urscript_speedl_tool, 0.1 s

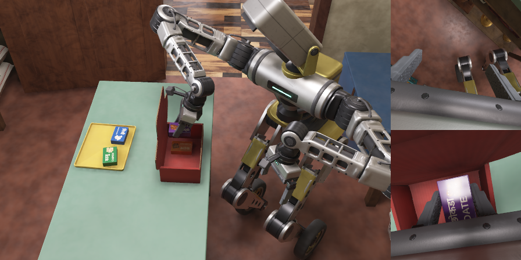R -72 1075 1077, -42 91 3, 5 -1 100, 49. L 229 1059 813, -16 99 -6, -36 0 93, 110. Base. Camera 1190, -1 71 70, 100 1 0

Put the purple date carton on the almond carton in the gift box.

speedl(in_tool([0.000, 0.000, 0.000, 0.00, 0.00, 0.00]), a=5) # right
rq_move(148) # right
speedl(in_tool([0.000, 0.000, 0.000, 0.00, 0.00, 0.00]), a=5) # left
rq_move(0) # left
set_base([0.000, 0.000, 0.00])
